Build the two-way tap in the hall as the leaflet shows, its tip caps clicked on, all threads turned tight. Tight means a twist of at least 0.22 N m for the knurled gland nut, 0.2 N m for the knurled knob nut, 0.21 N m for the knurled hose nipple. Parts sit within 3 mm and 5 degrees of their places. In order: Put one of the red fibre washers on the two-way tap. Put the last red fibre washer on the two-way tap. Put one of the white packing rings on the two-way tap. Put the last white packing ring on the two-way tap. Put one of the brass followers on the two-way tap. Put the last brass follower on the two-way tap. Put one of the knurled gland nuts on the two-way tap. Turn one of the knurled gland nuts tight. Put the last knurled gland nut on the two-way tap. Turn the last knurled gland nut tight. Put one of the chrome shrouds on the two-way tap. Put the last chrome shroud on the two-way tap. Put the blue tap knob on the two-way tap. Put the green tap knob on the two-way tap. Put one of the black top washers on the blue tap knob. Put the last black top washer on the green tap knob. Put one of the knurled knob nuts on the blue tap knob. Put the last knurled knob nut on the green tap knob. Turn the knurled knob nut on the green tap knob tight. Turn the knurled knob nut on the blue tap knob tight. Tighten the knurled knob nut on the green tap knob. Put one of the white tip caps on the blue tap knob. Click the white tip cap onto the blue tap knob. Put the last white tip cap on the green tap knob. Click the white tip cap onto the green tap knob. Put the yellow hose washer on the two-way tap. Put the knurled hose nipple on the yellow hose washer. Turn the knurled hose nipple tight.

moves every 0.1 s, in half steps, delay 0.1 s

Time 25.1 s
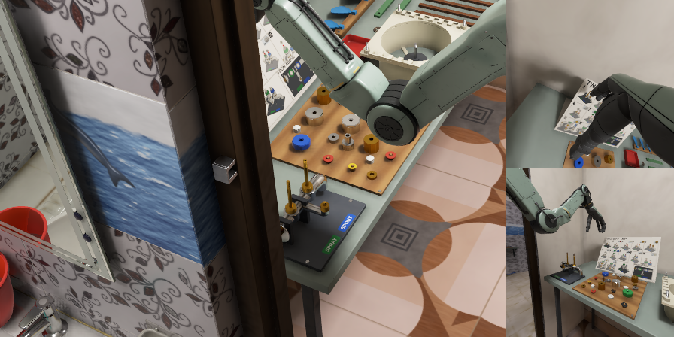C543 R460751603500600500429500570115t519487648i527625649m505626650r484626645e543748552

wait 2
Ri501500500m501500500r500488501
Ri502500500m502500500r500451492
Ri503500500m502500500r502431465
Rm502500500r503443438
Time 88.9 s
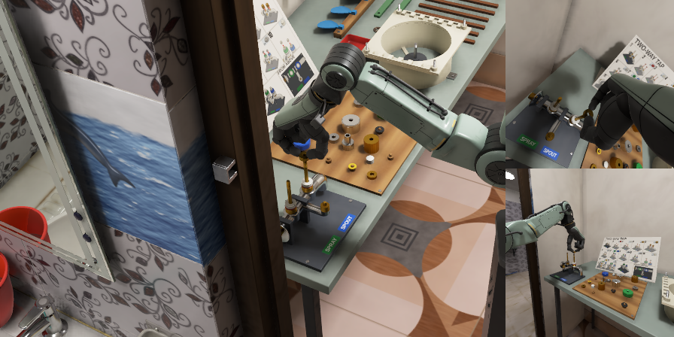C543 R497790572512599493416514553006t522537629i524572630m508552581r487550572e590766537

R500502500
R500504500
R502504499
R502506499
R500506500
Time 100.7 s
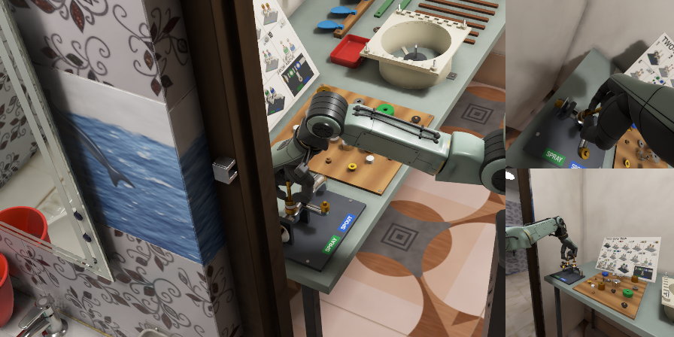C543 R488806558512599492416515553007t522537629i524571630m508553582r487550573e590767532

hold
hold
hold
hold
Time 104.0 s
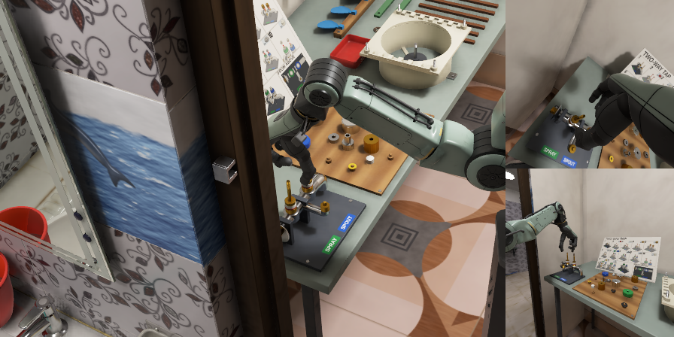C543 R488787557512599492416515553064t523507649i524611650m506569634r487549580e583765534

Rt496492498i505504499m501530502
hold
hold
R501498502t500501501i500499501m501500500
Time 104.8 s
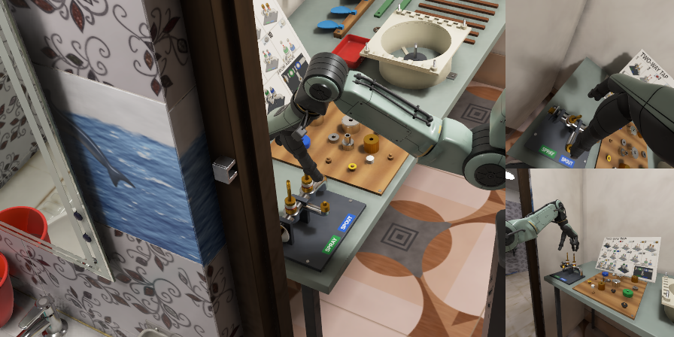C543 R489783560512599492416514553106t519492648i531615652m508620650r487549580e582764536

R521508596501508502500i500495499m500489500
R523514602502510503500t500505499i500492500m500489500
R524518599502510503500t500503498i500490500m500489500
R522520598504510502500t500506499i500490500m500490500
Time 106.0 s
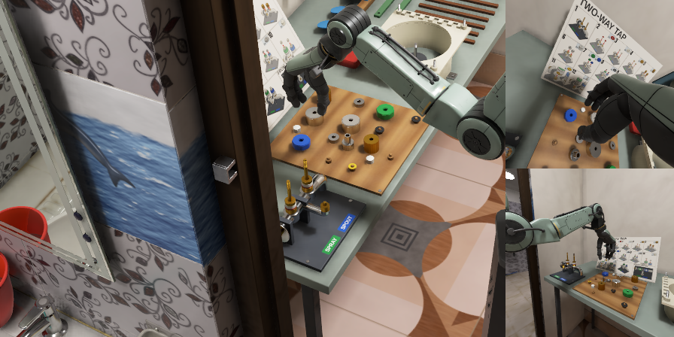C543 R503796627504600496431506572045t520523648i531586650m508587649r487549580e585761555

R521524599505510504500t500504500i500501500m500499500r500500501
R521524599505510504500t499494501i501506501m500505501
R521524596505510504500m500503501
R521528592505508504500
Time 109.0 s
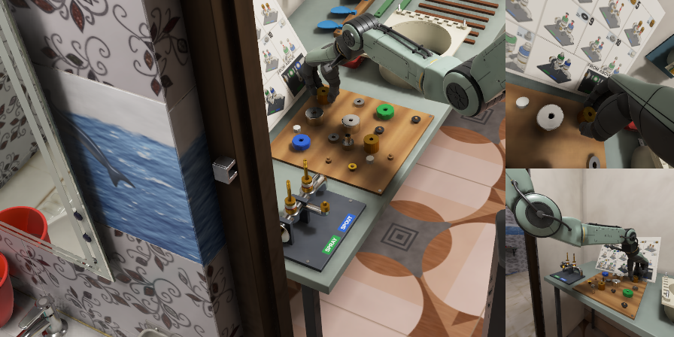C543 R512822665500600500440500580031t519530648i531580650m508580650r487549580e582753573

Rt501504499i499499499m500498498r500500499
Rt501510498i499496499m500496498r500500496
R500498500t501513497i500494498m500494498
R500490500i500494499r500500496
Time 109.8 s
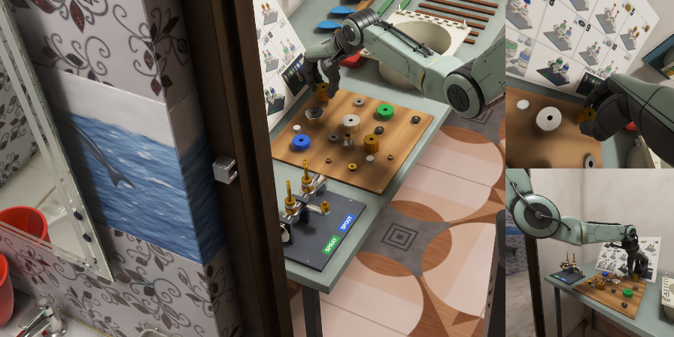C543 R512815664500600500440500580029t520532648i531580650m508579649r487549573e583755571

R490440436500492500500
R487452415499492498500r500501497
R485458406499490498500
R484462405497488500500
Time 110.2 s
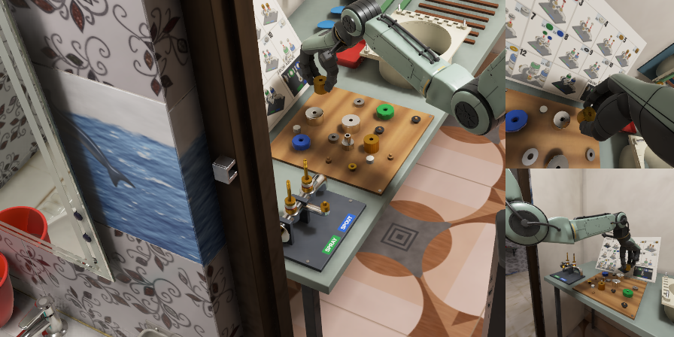C543 R509802648500600501436499577029t520532648i531580650m508579649r487550570e586760560

R485464406497488500500t500511498r500501498
R485464406497488500500
R484462405498488501500
R483462406500488500500
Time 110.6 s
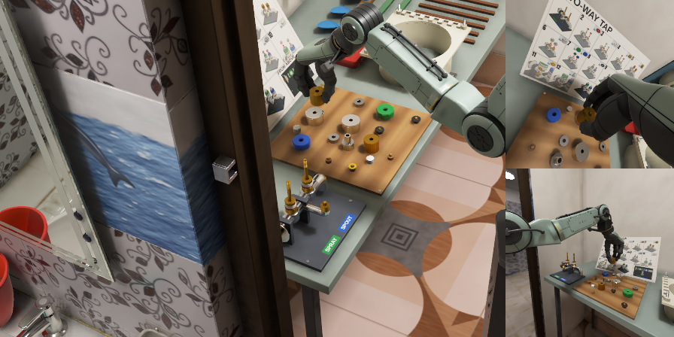C543 R507795630500600501431500572029t519532648i531579650m508579649r486551568e589763553

R484462405499488498500
R484462405497486500500
R484464405497486500500
R484464405497488500500
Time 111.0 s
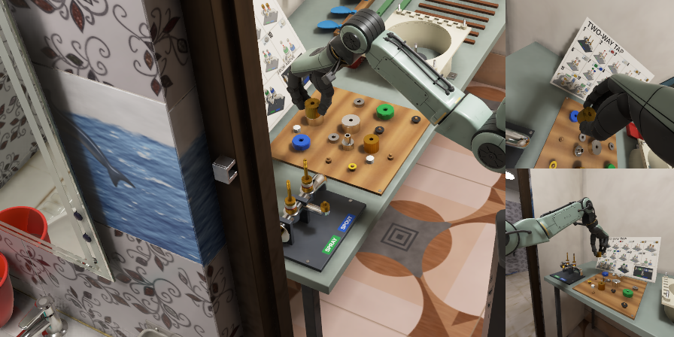C543 R503786607499600501423499564029t519532648i531579650m508579649r486551567e592766543

R484466405497488500500
R483470403499488498500
R483478403499490498500
R486498411497492500500
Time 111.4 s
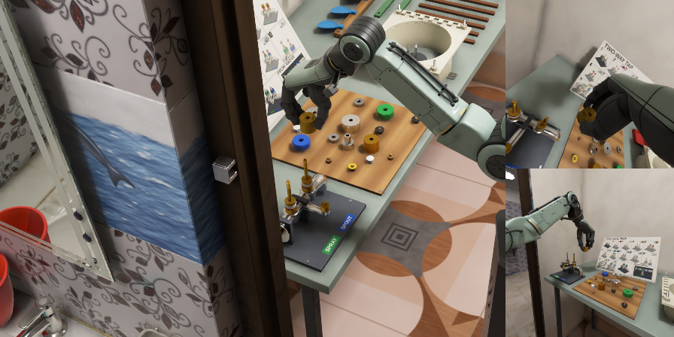C543 R499779585500600501418499557029t519532648i531579650m508579649r486551567e592767538

R489518424497492500500
R493534453
R497544480
R499540496
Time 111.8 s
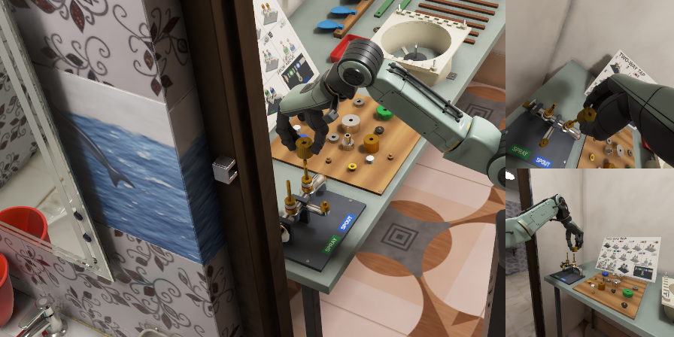C543 R497782572500600500416500554029t519532648i531579650m508579649r487551567e595768534

R500532500
R500516500
hold
hold
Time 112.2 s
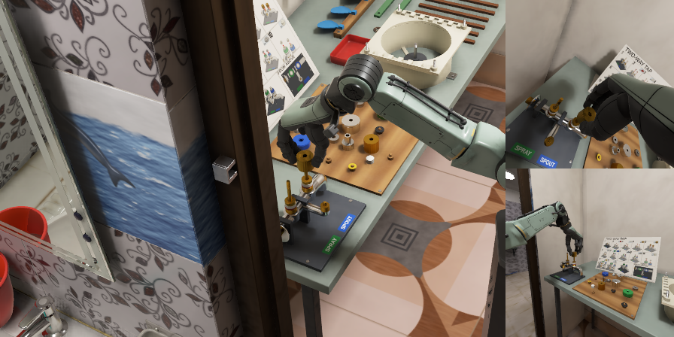C543 R497789571500600500416500554029t519532648i531579650m508579649r487551567e599768533

R502502499
R500504497
R499506498
R500506500
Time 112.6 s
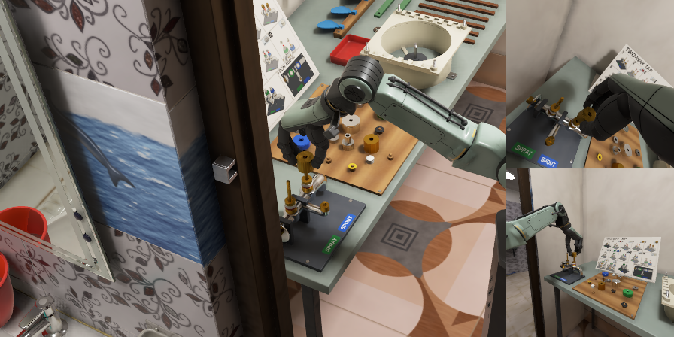C543 R497790571500600500416500554029t519532648i531579650m508579649r487551567e599768533

R500506500
R500506500
R500504500
hold
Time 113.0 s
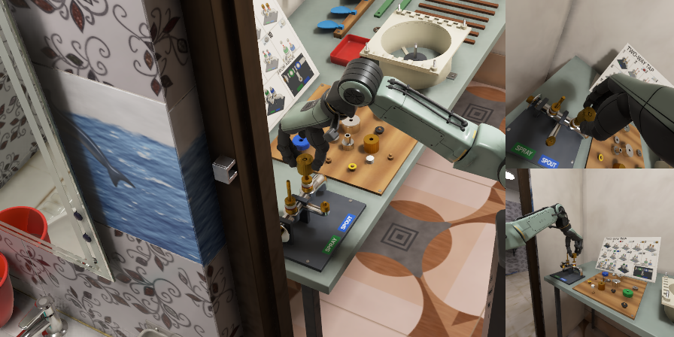C543 R497791571500600500416500554029t519532648i531579650m508579649r487551567e599768532

hold
R502516499
R502534499
R500542500
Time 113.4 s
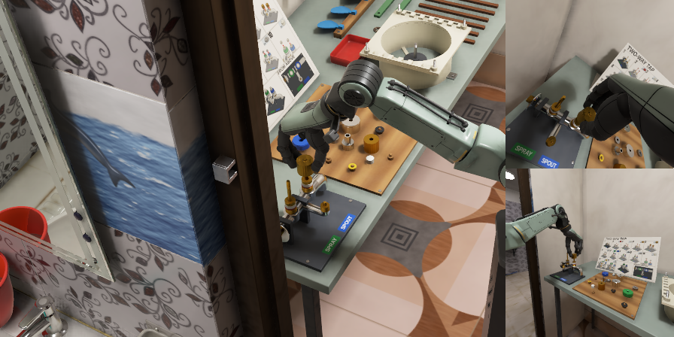C543 R497793571500600500416500554029t519532648i531579650m508579649r486551567e600769532

R500540500
R503534500
R503520500
R500508500501500502500
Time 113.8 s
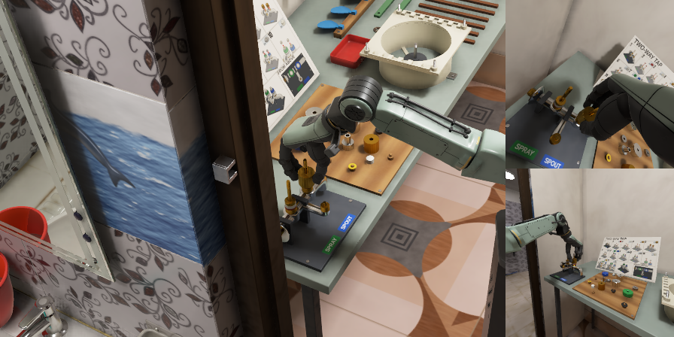C543 R497802571501600500416501554028t519532648i531579650m508580650r487551567e603769531

hold
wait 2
R500500500t500505499i499497499m500497499
R498500501t500501500i500501500m500500501
R497500502t500499500m500501500
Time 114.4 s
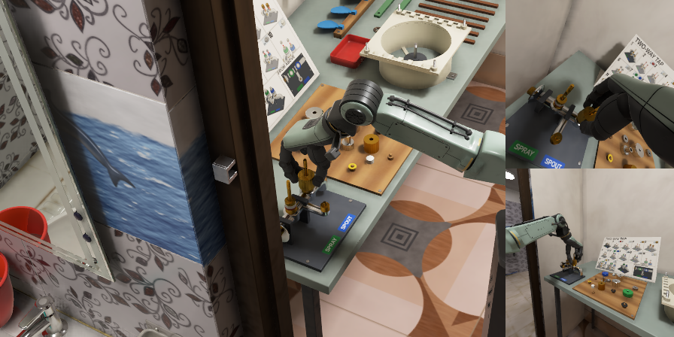C543 R497803571500600500416500554029t519532648i531580650m508580650r486551567e603769531

R495500504i500501500
R495502504t500500499i500501500m500501500
R494502505t500500499i500502500m500502500
R494500505t500498500i500505500m500506500r500500501
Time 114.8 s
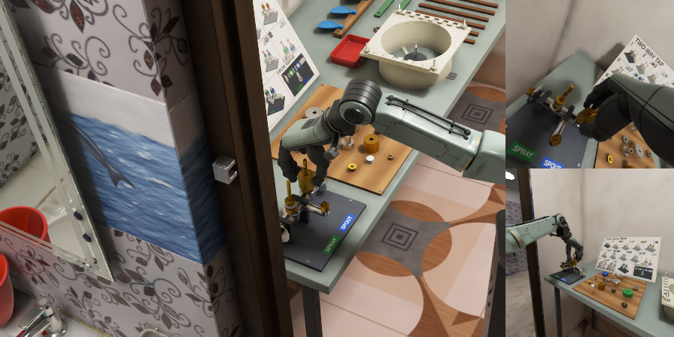C543 R497803571500600500416500554034t519528649i531581650m508581650r486551567e603769531

R494500505t501494500i500508500m500508500r500498506
R494500505t501491500i500510500m500510500
R495500504t501488500i500511500m500511500r500499507
R495500504t500487500i499511500m500511500r500499506
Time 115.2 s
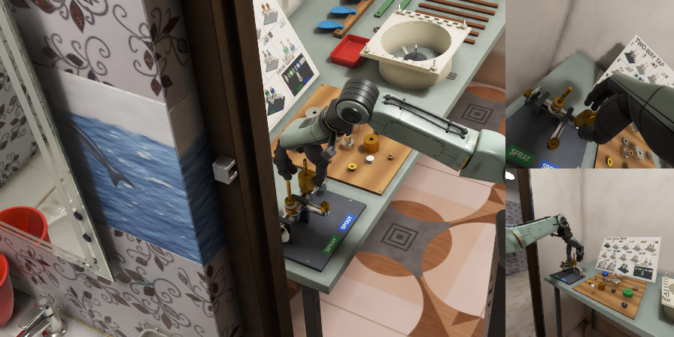C543 R495803572500600500416500554050t519521649i531590650m508589650r487549572e601769532

R495500504t500494500r500499505
R494500502t500499500r500499503
R494500502i500501500r500500502
R497500502
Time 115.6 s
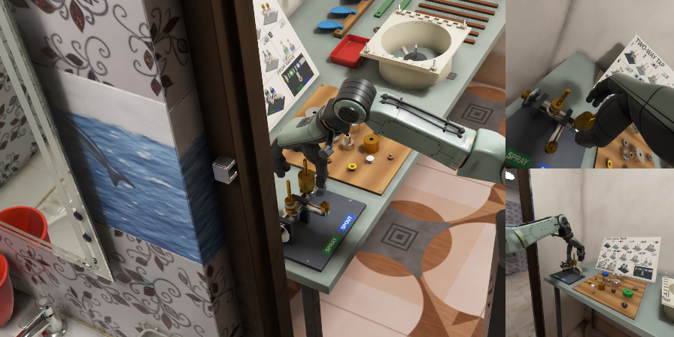C543 R494803573500600500416500554071t520510649i530600650m508600650r487548579e600769532

R498500501
R497500502
R495500504
hold
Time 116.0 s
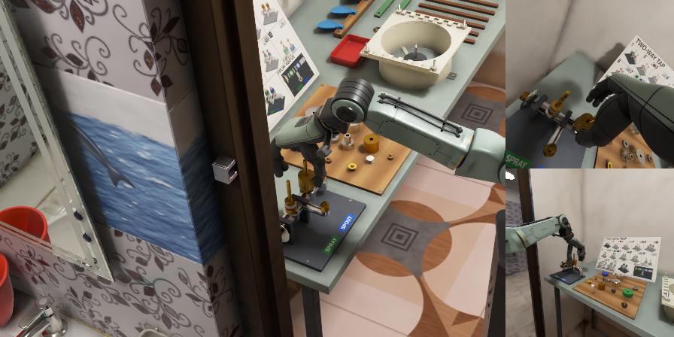C543 R493803574500600500416500554070t520511649i531600650m508600650r487548580e599768533

hold
Rt500502500
hold
R494500499t500503500
R473500490
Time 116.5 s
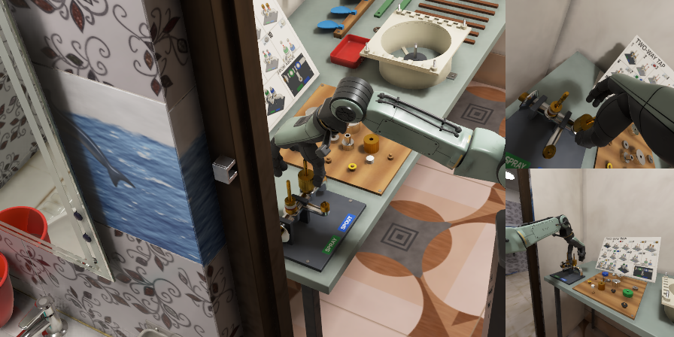C543 R493803574500600500416500554071t520510649i531600650m508600650r487548580e599768533

R449498485
R437498509t501506500
R444500542t500509500
R484500562t497510500
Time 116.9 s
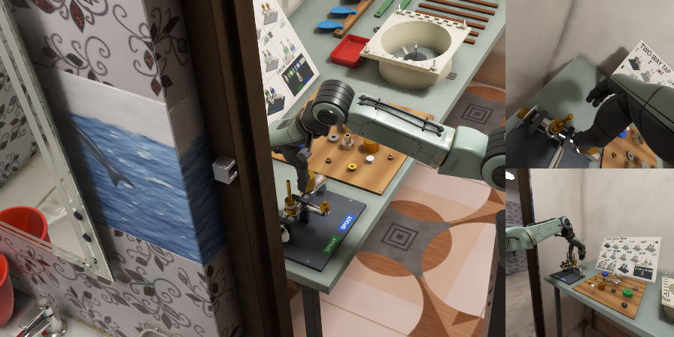C543 R483803574500600500416500554072t523509649i531600650m508600650r487548580e591767535

R529498563t496505500
R560498528t497499500
R565498487t499496500
R543500454t501495500
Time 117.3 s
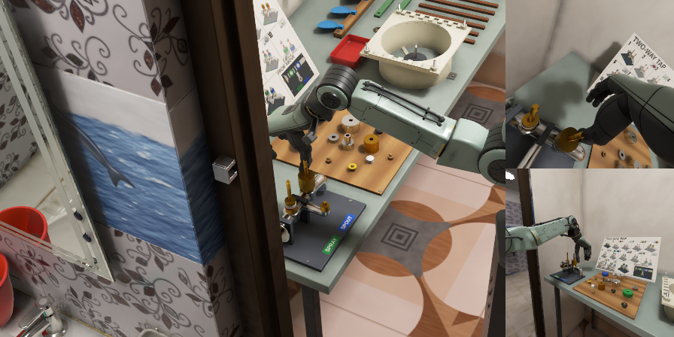C543 R489803583500600500416500554064t518517648i531600650m508600650r487549580e592767537

R509502438t502494500
R472502449t505495501
R445500469t507499501
R436500505t507504501
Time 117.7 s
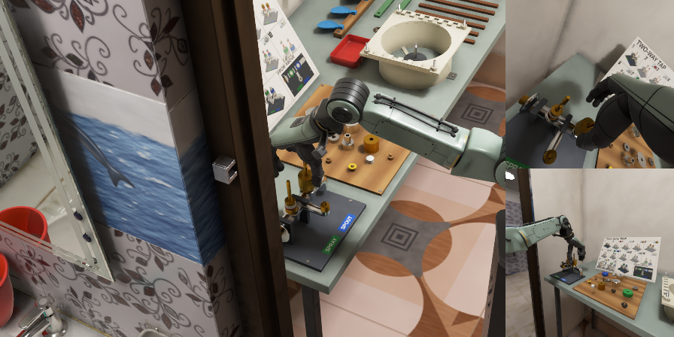C543 R490803573500600500416500554077t517504648i531600650m508600650r487549580e597768533

R444500539t504508500
R485500561t499508500
R528498561t497505500
R559498529t495501500
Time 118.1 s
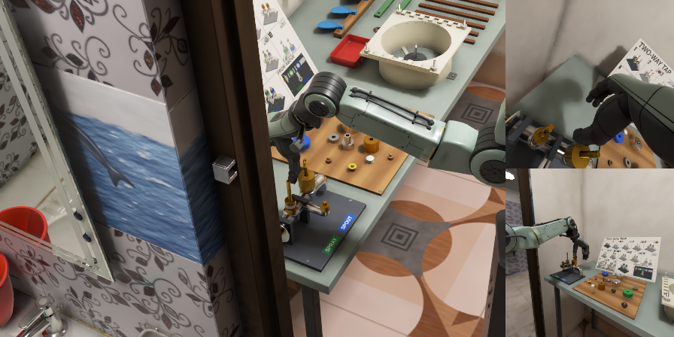C543 R482803581500600500416500554067t526515649i531600650m508600650r487549580e588766537

R566500488t494497500
R546502454t496493500
R515502437t499491500
R474502445t504493500
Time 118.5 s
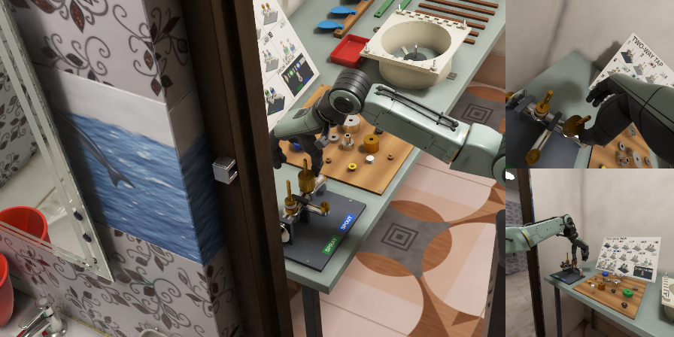C543 R493803578500600500416499554067t514514648i531600650m508600650r487549580e597768534

R443502467t506497500
R435500506t506503500
R445498540t504507500
R485498561t500509500
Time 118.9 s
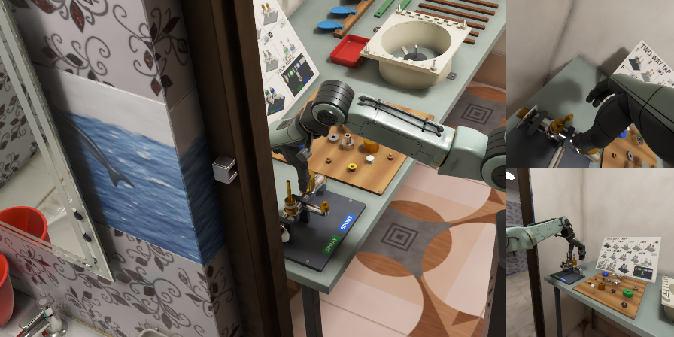C543 R481803575500600500416500554075t524507648i531600650m508600650r487549580e588766536

R528498561t497507500
R557500530t494503500
R567502490t493498500
R547502456t495493501
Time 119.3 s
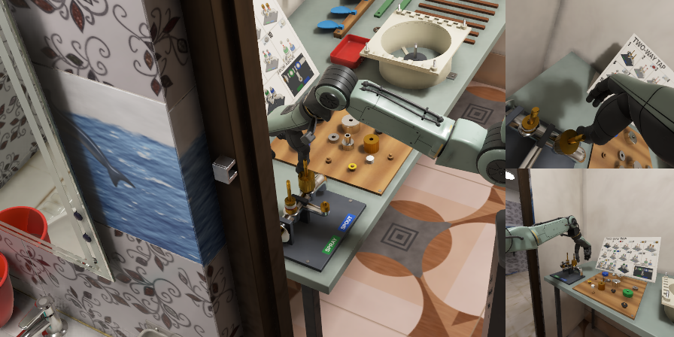C543 R488803583500600500416500554061t520520648i531600650m508600650r487549580e591767537

R515502437t499491501
R474502445t504492501
R445502469t507497500
R435500506t506502500
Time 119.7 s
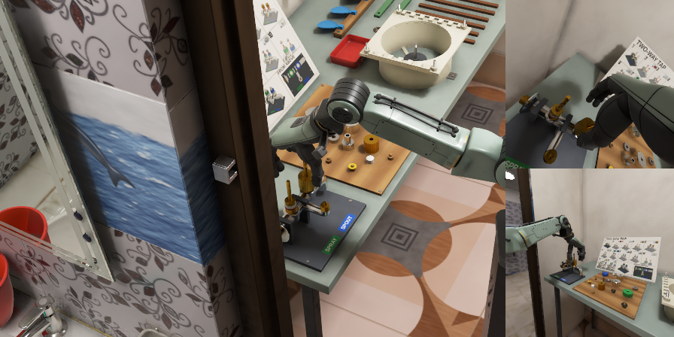C543 R488803572500600500416500554078t517503648i531600650m508600650r487549580e595768534

R444500539t504508500
R484498562t500510500
R529498563t497508500
R558498532t493504500
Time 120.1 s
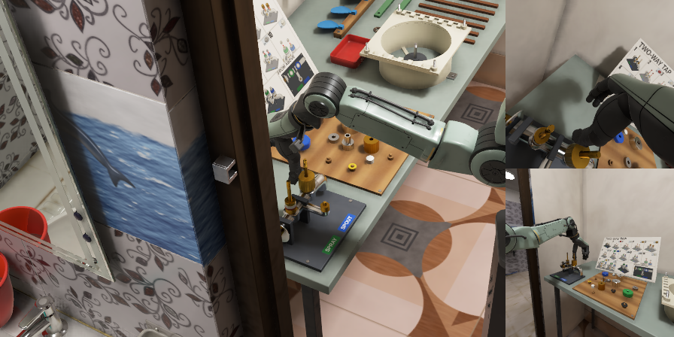C543 R482803581500600500416500554068t526513649i531600650m508600650r487549580e588766537

R566500488t493499500
R546502454t495494500
R519502439t499492501
R502502456t504493501
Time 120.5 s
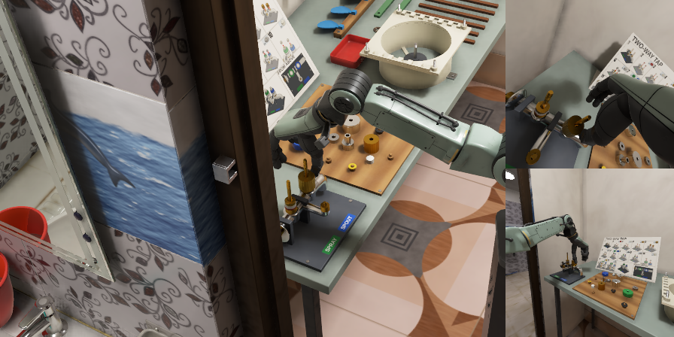C543 R493803576500600500416499554069t513513648i531600650m508600650r487549580e599768533

R495502484t506497501
Rt504499500
Rt503501500
hold
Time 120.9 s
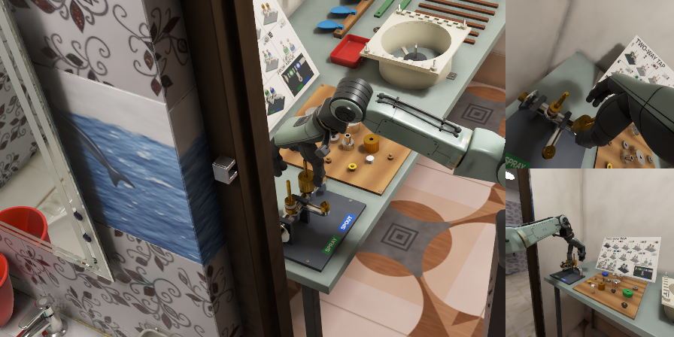C543 R493803574500600500416500554072t519509649i531600650m508600650r487549580e599768533

hold
R472500489t501502500
R445500483
R436498508t500505500
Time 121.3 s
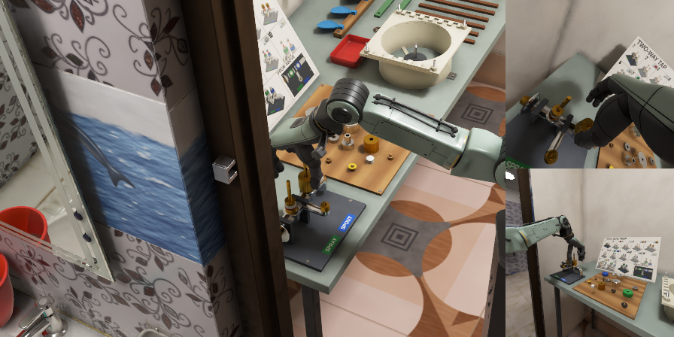C543 R488803572500600500416500554075t521506649i531600650m508600650r487549580e594768534

R445498540t499508500
R487500560t497507499
R531500562t497503499
R559498529t497498500
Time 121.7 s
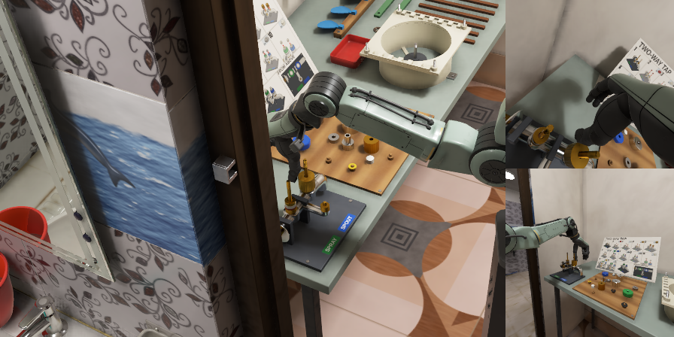C543 R482803581500600500416500554065t522516648i531600650m508600650r487549580e588766537

R565498487
R543502454t499494501
R512502439t502493501
R478502447t505495500
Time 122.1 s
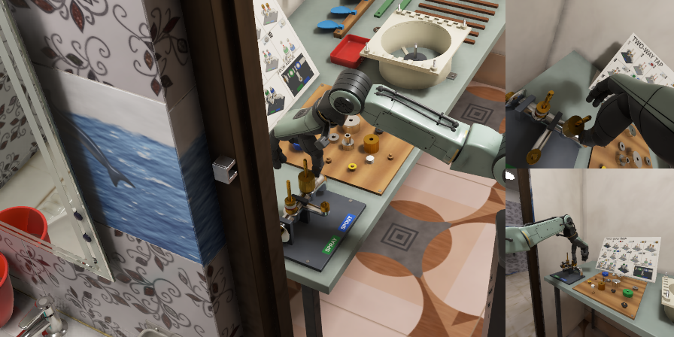C543 R493803578500600500416499554069t514512649i531600650m508600650r487549580e597768534

R460502463t507499500
R491500477t505503500
R531498492t503504500
R547500527t500503500
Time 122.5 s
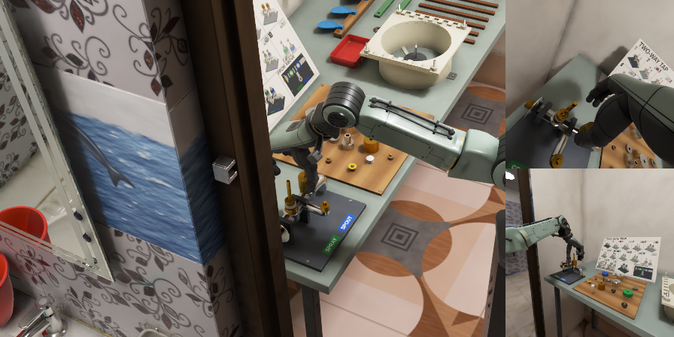C543 R492803570500600500416500554072t521509649i531600650m508600650r487549580e599768532

R538498559t498502500
R505500554
R473502525
R474502485
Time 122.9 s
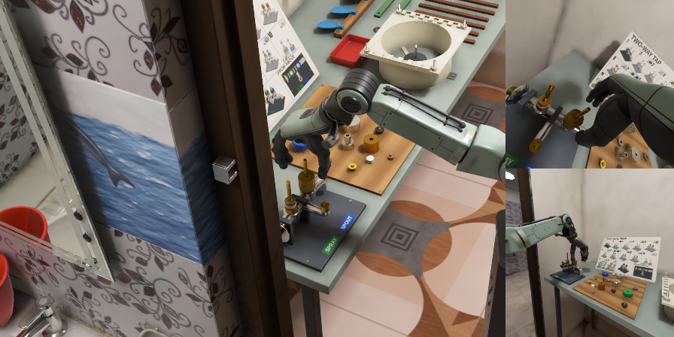C543 R494803580500600500416500554070t520511649i531600650m508600650r487549580e598768534

R485500456
R477496452
R466496461t507504501
R489498476t507507501
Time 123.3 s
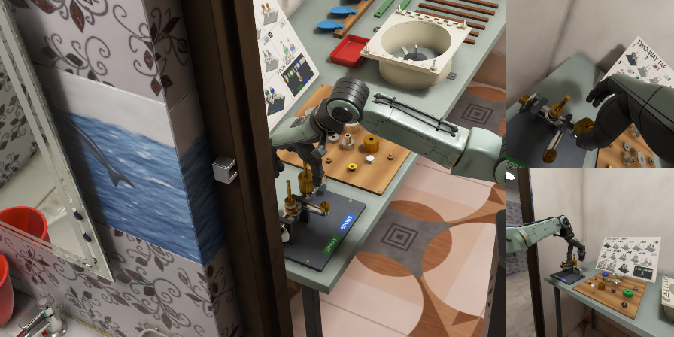C543 R490803572500600500416500554075t517506648i531600650m508600650r487549580e597768533

R528502491t504507500
R546502528t500502500
R541498559t498499500
R506498552
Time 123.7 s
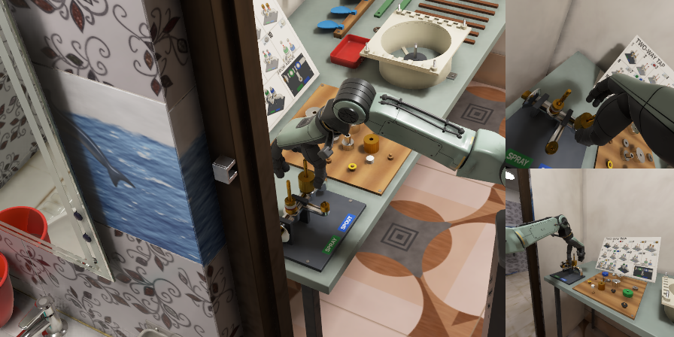C543 R496803577500600500416499554068t521513649i531600650m508600650r487549580e601769533

R473502525
R472502486
R489500458
R498496464
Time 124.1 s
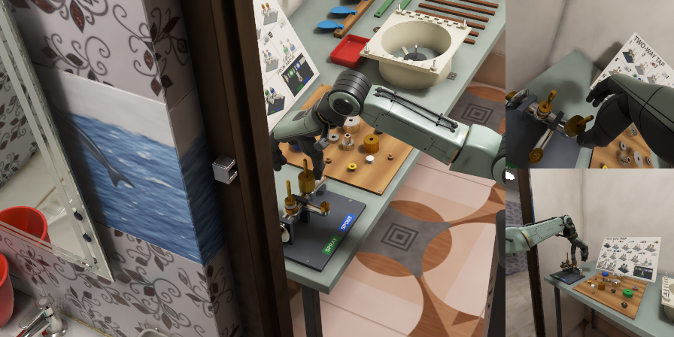C543 R492803578500600500416500554072t514509648i531600650m508600650r487549580e598768534

Rt507504500
R498500497t505504500
Rt503503500
Rt501502500i500499500m500498500
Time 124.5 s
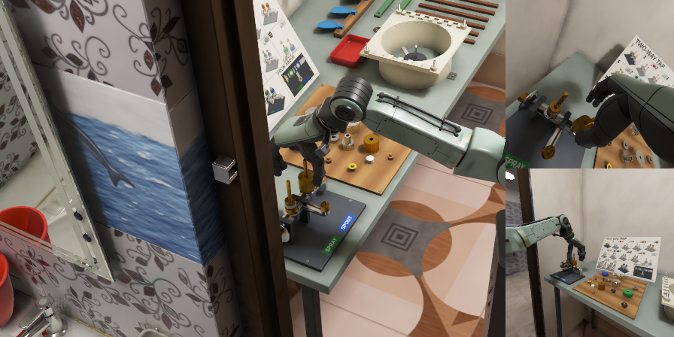C543 R493803574500600500416500554072t520509649i531600650m508600650r487549580e598768533

R506500495t500502500i500495500m500495500
R516500491500496500500t499502500i500492500m500491500
R513502490500474500500i500490500m500490500
R506502491500450500500t499500500i500490500m500495500
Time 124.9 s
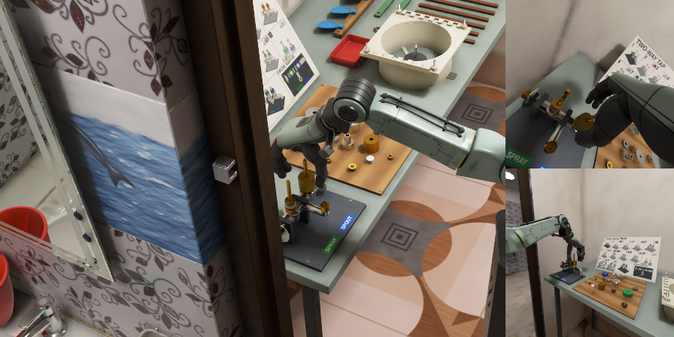C543 R495803572500600500411500546062t520511649i531592650m508591650r487549580e601769532

R504500495500440500500i500495500m500495500
R505500496500440500500t500504500m500498499
R505500496499438498500t501522498i499492498m500490497r500500498
R505500496497434500500t500504500i500498500m500498500r500499500
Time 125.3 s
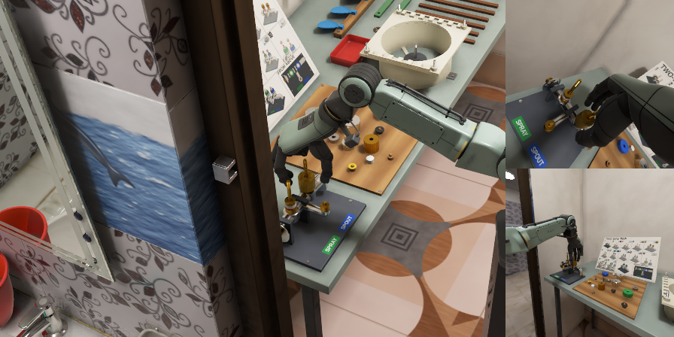C543 R496803571500600501400500501048t520518648i530585650m508585649r487549579e599768536

R506500498498432501500t500501500r500500501
R507500500500432500500t499499501r500500501
R507500502499434498500t500505500
R505500504499434498500t500506500
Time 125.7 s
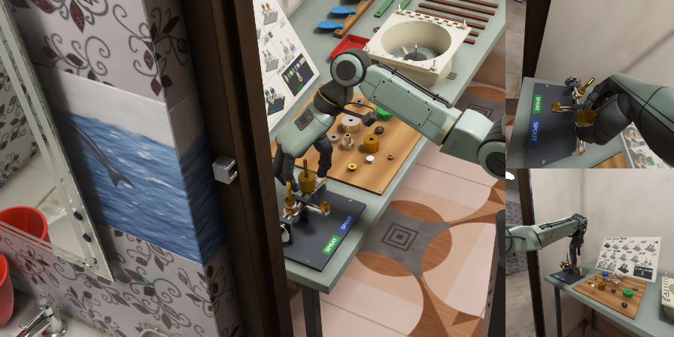C543 R497803571499600501413500451044t519522649i530585650m508585650r487548580e590766543

R501498502499432498500t501510499i500496499m500496499r500500499
R500498500499432498500t502523495i499489497m499489496r500500497
R501500502499450498500t500501500i500501500m500501500r500500501
R500500500t499495501r500500501
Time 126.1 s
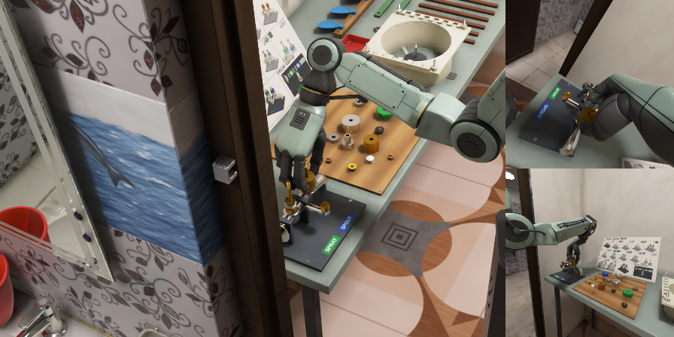C543 R497803571499600500445500416029t521532647i530581649m508581648r487548578e580761551

Rt498493501i501506501m501506502
R502498499500500500500t499497501i500502501m500502501
hold
Rt500501500i500499500
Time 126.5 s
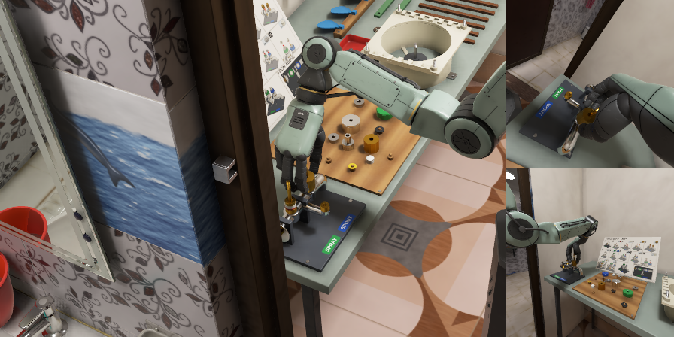C543 R497803571499600500446499416041t519526649i531586650m508586650r487548580e579760552

Rt500505500i500496500m500496500
R501500502500502500500t500506500i500493500m500495500
Rt500505500m500494500
R500500500500502500500t500505500i500493500m500494500
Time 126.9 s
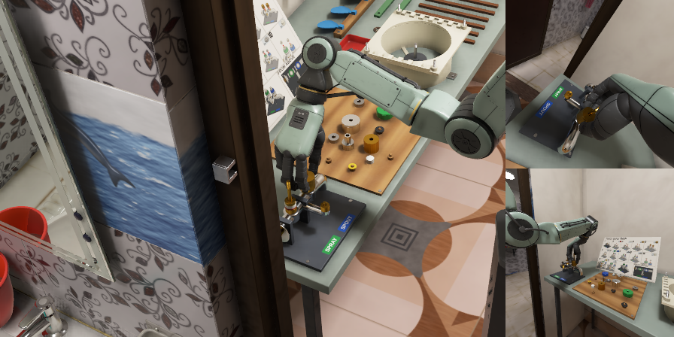C543 R497803571499600500446499416031t520531649i531581651m508581650r487548580e579760552

Rt500501499i500497499m500499499
R500500500502504499500t502521494i498488496m500491496r500500498
R501500502502516499500t504539485i497480493m499483492r500500496
R501500502500532500500t506548477i496474490m499477489
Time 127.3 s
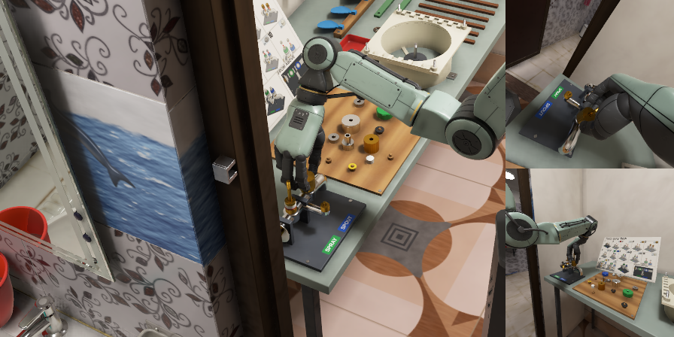C543 R497803571500600500441500419026t519534648i531579650m508579649r487548577e581761551

R500500500498550501500m499478490r500500496
R500498500500566500500t507547478i496473490m499477490r500500497
R500498500501574502500r500500497
R500500500501576502500r500501497
